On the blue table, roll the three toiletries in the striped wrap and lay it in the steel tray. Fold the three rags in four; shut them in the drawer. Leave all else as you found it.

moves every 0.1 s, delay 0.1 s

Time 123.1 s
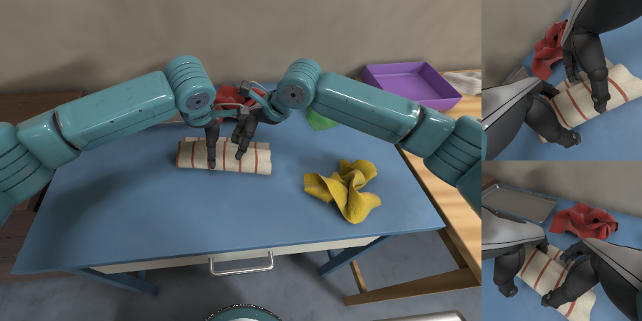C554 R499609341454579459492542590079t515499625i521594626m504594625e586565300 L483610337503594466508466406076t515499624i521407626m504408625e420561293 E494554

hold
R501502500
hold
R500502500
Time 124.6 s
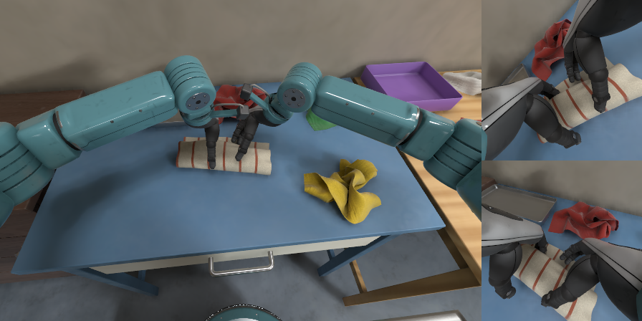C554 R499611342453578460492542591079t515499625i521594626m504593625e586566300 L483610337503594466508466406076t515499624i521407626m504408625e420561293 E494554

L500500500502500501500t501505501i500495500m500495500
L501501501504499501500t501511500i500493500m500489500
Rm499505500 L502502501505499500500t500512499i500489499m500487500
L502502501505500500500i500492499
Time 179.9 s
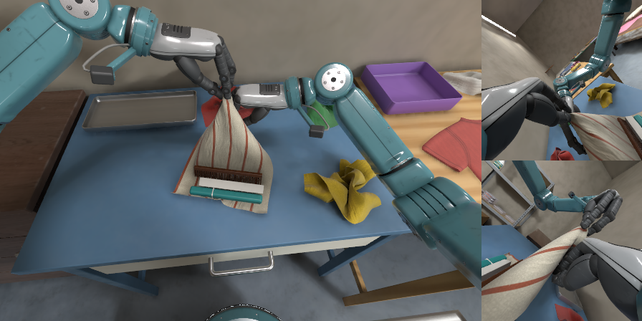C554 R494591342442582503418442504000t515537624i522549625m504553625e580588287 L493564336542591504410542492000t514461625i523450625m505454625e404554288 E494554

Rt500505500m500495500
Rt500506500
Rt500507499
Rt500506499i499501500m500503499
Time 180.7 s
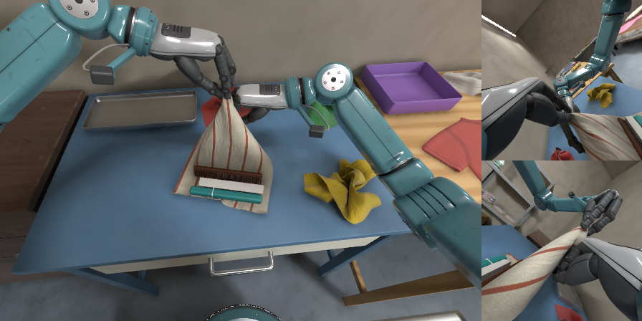C554 R494591342442582504418442504000t514540625i521550625m504550625e580588287 L493564336542591504410542492000t514461625i523450625m505454625e404554288 E494554

hold
Rt501507498i500494498m500495500
Rt502511496i500492497m500494498
Rt502512496i499492497m500494498
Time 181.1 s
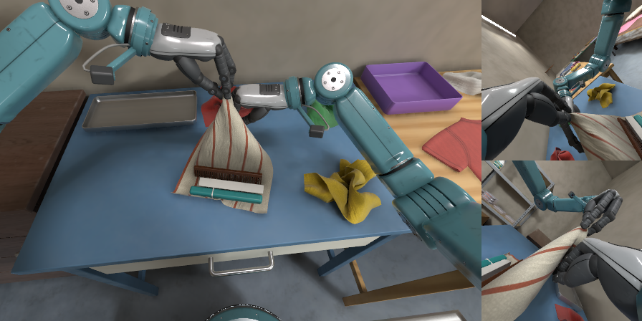C554 R494591342442582503418442504000t514540625i521548625m504548625e580588287 L493564336542591504410542492000t514461625i523450625m505454625e404554288 E494554

Rt502512496
hold
Rm501497499
hold
Rt501502500i500499500m501502500
Ri500503501m500504500
Rt501502499
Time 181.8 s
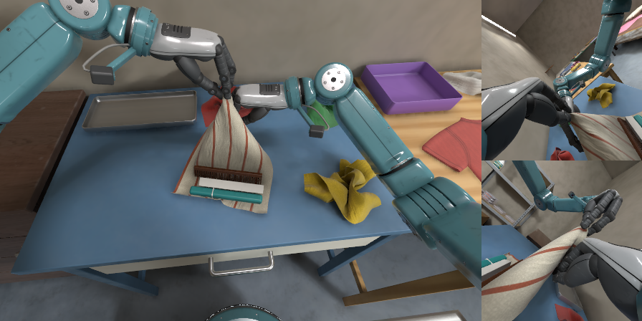C554 R494591342442582504418442504000t514539625i521548625m504548625e580588287 L493564336542591504410542492000t514461625i523450625m505454625e404554288 E494554

Rt501509497i500494498m500496499
Rt501511496i499490496m500493498
Rt502511496
hold
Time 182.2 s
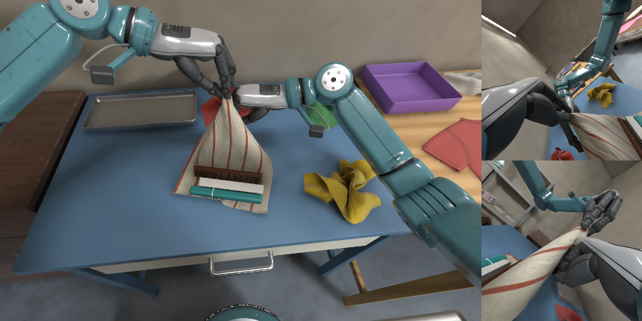C554 R494591342442582504418442504000t514541624i522548625m504547625e580588287 L493564336542591504410542492000t514461625i523450625m505454625e404554288 E494554

Rt502511497
hold
Ri499492497
hold
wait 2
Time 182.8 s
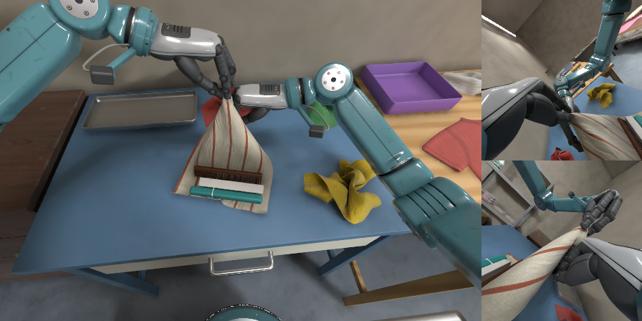C554 R494591342442582504418442504000t514541625i522548625m503547625e580588287 L493564336542591504410542492000t514461625i523450625m505454625e404554288 E494554

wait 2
Rt501501499i499501500m501504500
Rt501500499i500503500
Rt502508498i499494498m501497499
Rt502512497i499492497m500494499
Rt502512496m500494498
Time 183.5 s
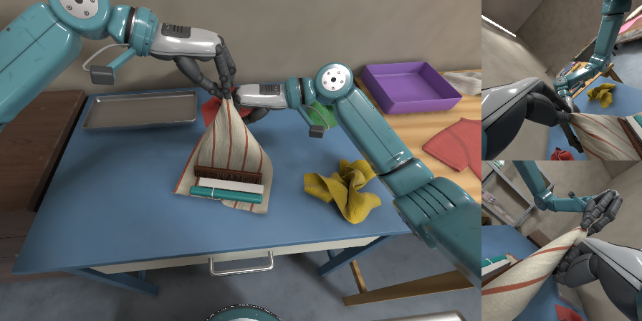C554 R494591342442582504418442504000t514540625i522548625m504548625e580588287 L493564336542591504410542492000t514461625i523450625m505454625e404554288 E494554

hold
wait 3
Rt502502500i500503501m500504500
Rt501501500i500504501
Rt502506498i499496498m500497499
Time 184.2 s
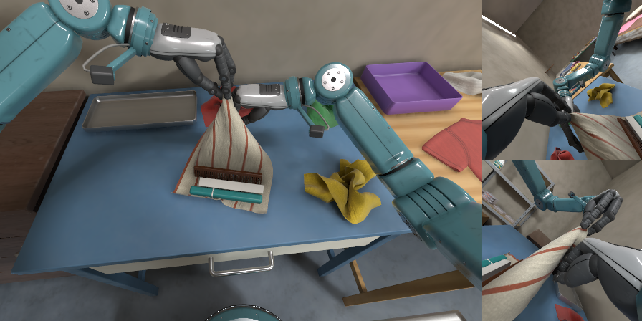C554 R494591342442582504418442504000t514540625i522549625m504549625e580588287 L493564336542591504410542492000t514461625i523450625m505454625e404554288 E494554

R500500501499500500500i499495498m500496499
R500501503496500499500t502498500i500508502m500506501
R500501507492499499500t502487500i501519502m500516501
R500502510488498499500t502482500i501522502m500520501
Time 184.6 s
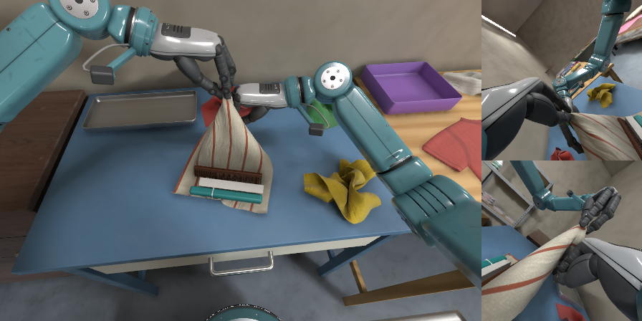C554 R494592343443582500418443506000t514539625i521550626m503551626e580587288 L493564336542591504410542492000t514461625i523450625m505454625e404554288 E494554

R500503512486498499500i500518500m501514499
R501503513485498499500i499510498m501510499
R501503514485499499500
R500504514485499499500i500502499
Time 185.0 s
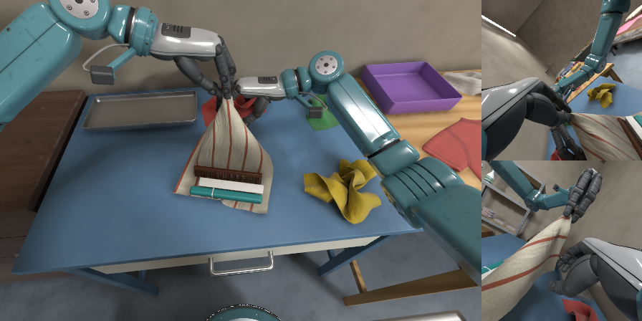C554 R495593348444581481417446515033t515522625i521571626m504570625e574582294 L493564336542591504410542492000t514461625i523450625m505454625e404554288 E494554

R500504512487498498500
R500502509490498499500m500501500
R500501506493499499500
R501501503
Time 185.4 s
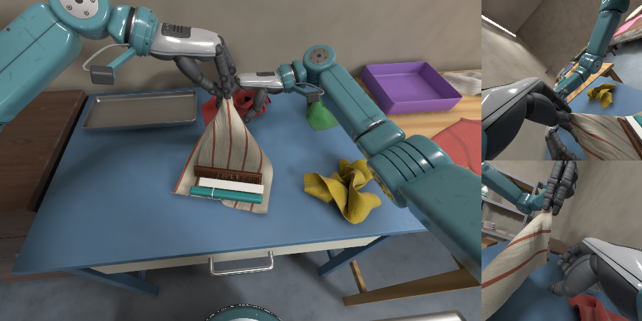C554 R495594352446577466416450522036t515521625i521572625m504572625e567576300 L493564336542591504410542492000t514461625i523450625m505454625e404554288 E494554

hold
hold
hold
hold
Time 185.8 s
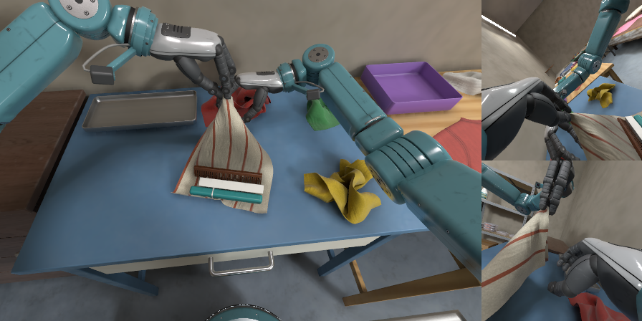C554 R495594352446576465416451523036t515521625i521572625m504573625e566574301 L493564336542591504410542492000t514461625i523450625m505454625e404554288 E494554

hold
hold
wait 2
R499499498
R497499495
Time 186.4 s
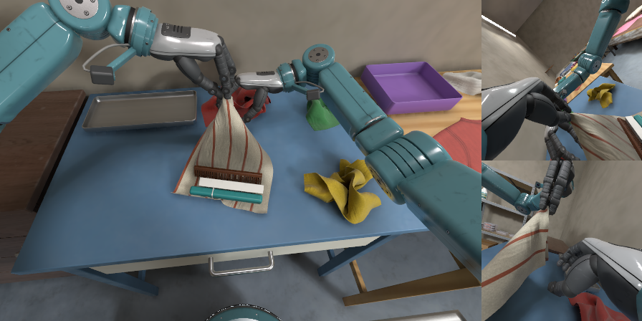C554 R495594352446577465416451523036t515521625i521572625m504573625e566574300 L493564336542591504410542492000t514461625i523450625m505454625e404554288 E494554

R496498492
R495497490500501500500
R496497489
R498498488
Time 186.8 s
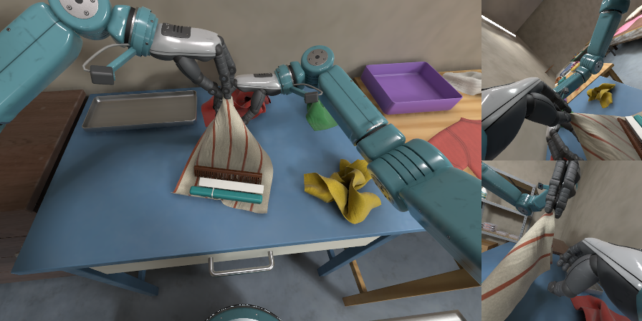C554 R493593348446577465416451523036t515521625i521572625m504573625e568577299 L493564336542591504410542492000t514461625i523450625m505454625e404554288 E494554

R499498488
R500498488
R501498490
R501499493
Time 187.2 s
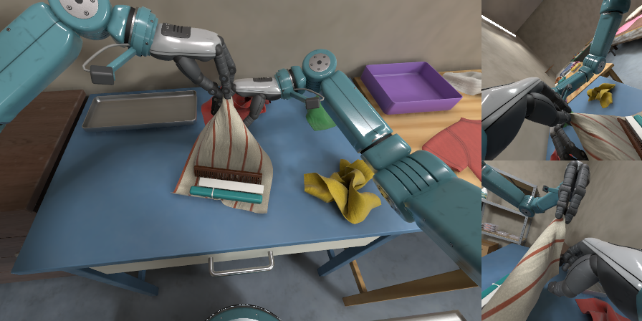C554 R493592343446577465416451524036t515521625i521572625m504573625e571581296 L493564336542591503410542492000t514461625i523450625m505454625e404554288 E494554

hold
R500500499
hold
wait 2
R500498497499500501500t500505499i500498500m500497500e504499500
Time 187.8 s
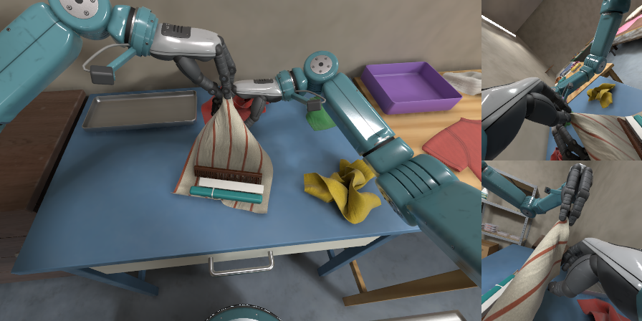C554 R493592342446577465416451524036t515521625i521572625m504573625e572582295 L493564336542591504410542492000t514461625i523450625m505454625e404554288 E494554

R501497494499499501500t500506499i500496500m500495500
Rt500505500i500496500
R500499498t500503500i500496500m500495500
Rt500503500i500496500m500495500
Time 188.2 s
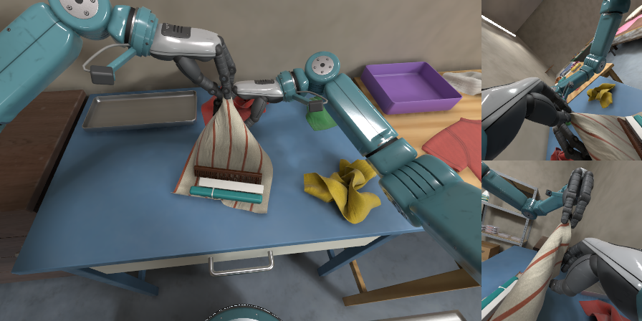C554 R493591341446576464416451523026t515527624i521568625m504568625e574582294 L493564336542591504410542492000t514461625i523450625m505454625e404554288 E494554

Rt500504500i500496500m500495500
Ri500496500m500495500
Rt500503500i500496500m500495500
Rt500503500i500496500m500495500
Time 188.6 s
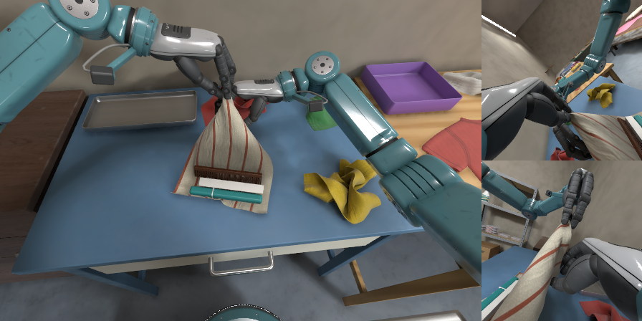C554 R493591340446576464416451523017t516530624i521563625m504562625e574582294 L493564336542591504410542492000t514461625i523450625m505454625e404554288 E494554

Rt499504500i500496500m500495500
Rt499504500i500496500m500495500
Rt500504500i500495500m500495500
Rt500504500i500495500m500495500
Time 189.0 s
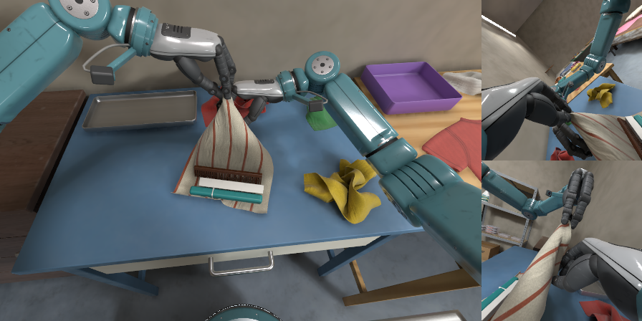C554 R493591340446576464416451523007t515535624i521558625m504555625e574582294 L493564336542591504410542492000t514461625i523450625m505454625e404554288 E494554

Rt500504500i500495500m500495500
Rt500504500i500495500m500495500
Rt500504500i500495500m500495500
Rt500504500i500494499
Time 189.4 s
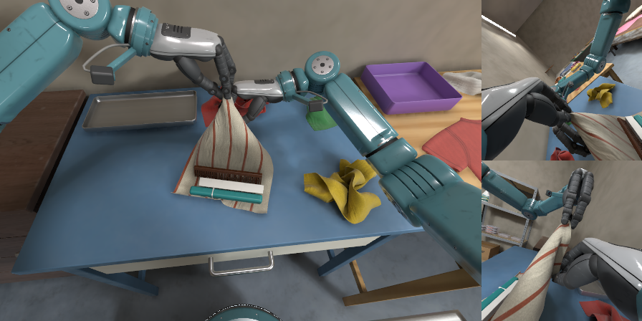C554 R493591340446576464416451523000t515539624i521553626m504549626e574582294 L493564336542591504410542492000t514461625i523450625m505454625e404554288 E494554

Rt500506500i500494498
Rt500507499
Rt500508499
Rt501505498i499497499m500498499
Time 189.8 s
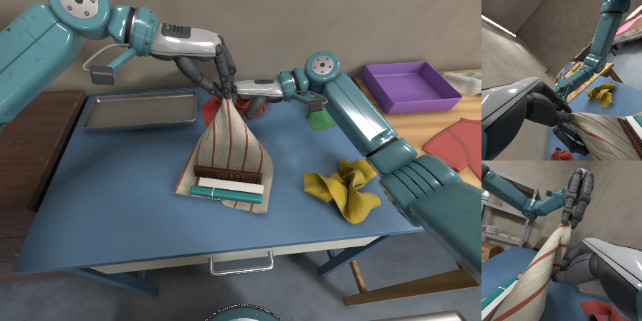C554 R493591340446576464416451523000t515540626i522551626m504548626e574582294 L493564336542591504410542492000t514461625i523450625m505454625e404554288 E494554

Rt501509497i499494498m500496498
R502500501501501499500t501512495i498491497m500495497
R505499502502503498500
R509497504502505496500
R513496505503507494500
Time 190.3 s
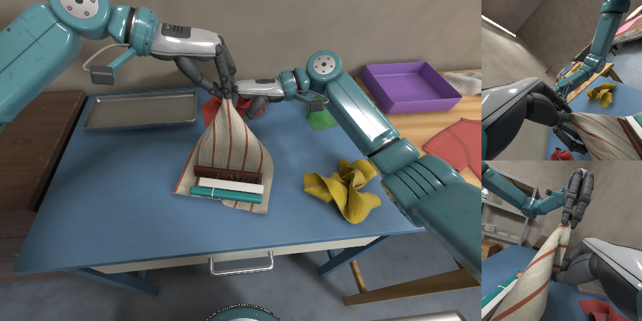C554 R494591341446577466416452524000t514541625i521550626m504546625e575582294 L493564336542591504410542492000t514461625i523450625m505454625e404554288 E494554

R515495506504508493500
R516495506504508492500
R514496506504507493500
R510497505503505495500
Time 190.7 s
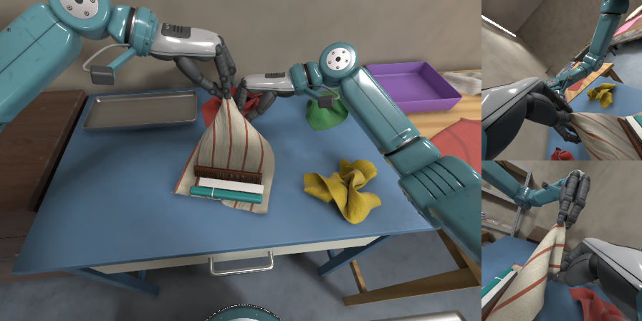C554 R500589344451584476414459531000t514540625i521550626m504546625e582580293 L493564336542591504410542492000t514461625i523450625m505454625e404554288 E494554

R506498503502503497500
R503499501
hold
hold
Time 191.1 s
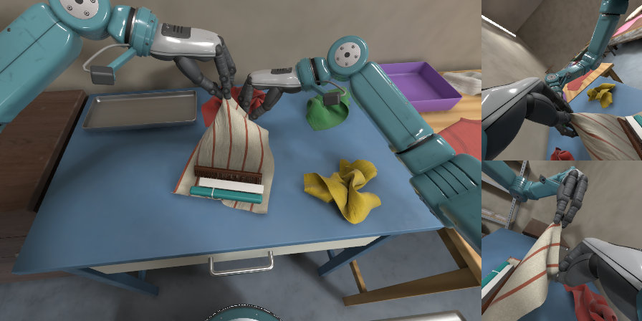C554 R504588345454587481414462534000t514541625i521550626m504546625e585579293 L493564336542591504410542492000t514461625i523450625m505454625e404554288 E494554

hold
hold
hold
hold
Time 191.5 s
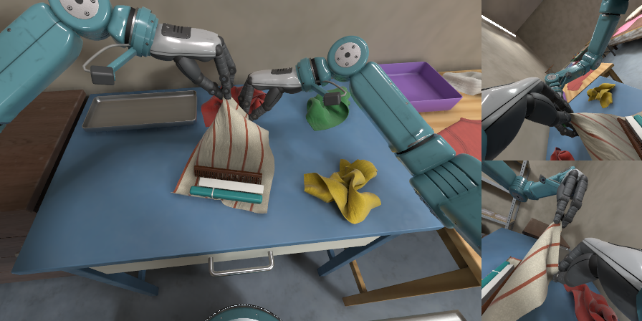C554 R504588345454587481414462534000t514541625i521550626m504546625e585579293 L493564336542591504410542492000t514461625i523450625m505454625e404554288 E494554

hold
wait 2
R503498500500503498500 L500500501500497501500
R506495500501506496500 L500500501499493502500
R509491500502508493500 L499500501499488503500
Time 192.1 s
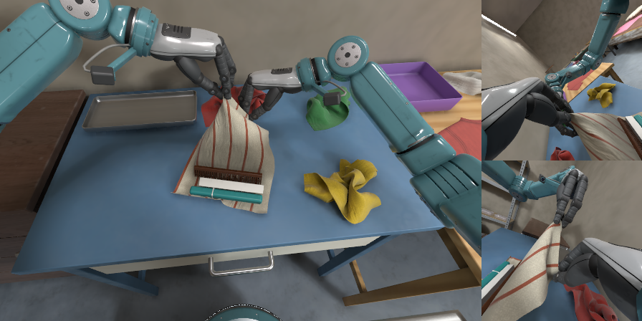C554 R504588345455587482414463536000t514541625i521550626m504546625e585579292 L493564337541591504410542491000t514461625i523450625m505454625e403554288 E494554

R511489501502510491500 L499501501499485504500
R512488501502512490500 L499501502499484504500e490486497
R513488500502512490500 L500501502499484504500
R513487500502512490500 L500500502499484504500
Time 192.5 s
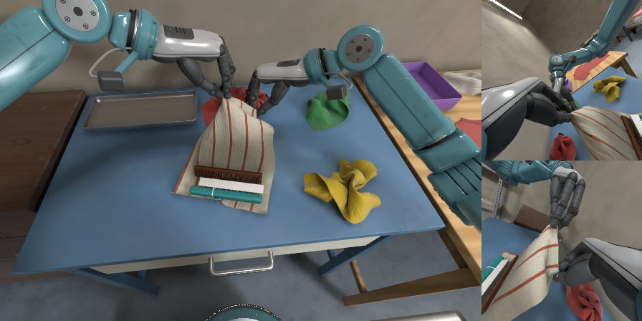C554 R509584346464593490416472547000t514541625i521550626m504546625e591575292 L492565338535593510411536472000t514461625i523450625m505454625e400550286 E494554

R512488500501512490500 L500500502498484504500
R510489500500513491500 L499501503498485504500
R508490499499514492500 L499502504497486504500
R506491498499514493500 L500502504497486504500
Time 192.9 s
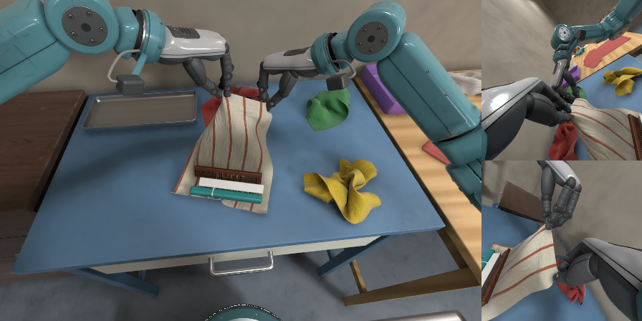C554 R514579346476597497423483562000t514541625i521550626m504546625e595570293 L492565339526595515418530451000t514461625i523450625m505454625e398546286 E494554

R505491498499515493500 L500502504496486504500
R505491498499515493500 L500502504496486504500
R505491498498515493500 L500502504496486504500
R506491498498515493500 L500502504496487504500
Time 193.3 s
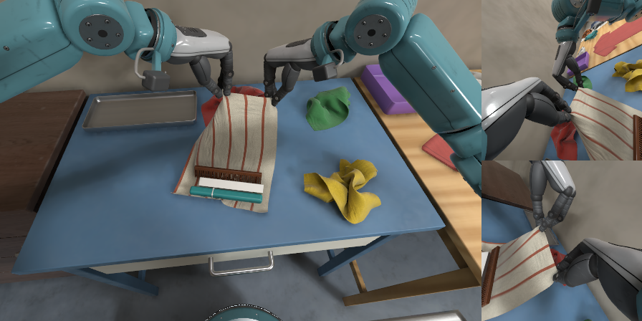C554 R517575345486599500437491577000t514541625i521550626m504546625e594566296 L491566341517597515428523434000t514461625i523450625m505454625e401543289 E494554

R506491498499515494500 L500502504497487504500
R504493498499512495500 L500502503497489504500
R503495499499509496500 L499501502498492503500
R502497500
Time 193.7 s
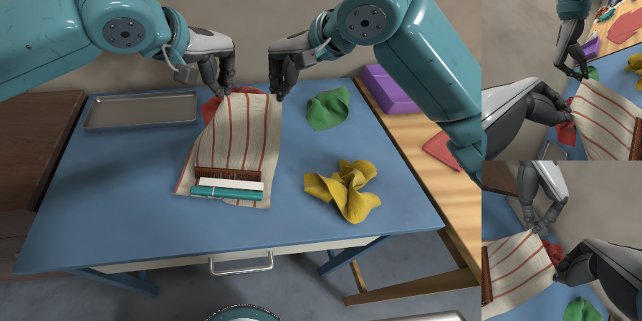C554 R519572344494600500454498589000t514541625i521550626m504546625e591562299 L491567342510599512441515421000t514460625i523450626m505454625e406541291 E494554

hold
R501500500500500500500
hold
hold
R498503502 L496503503499500500500
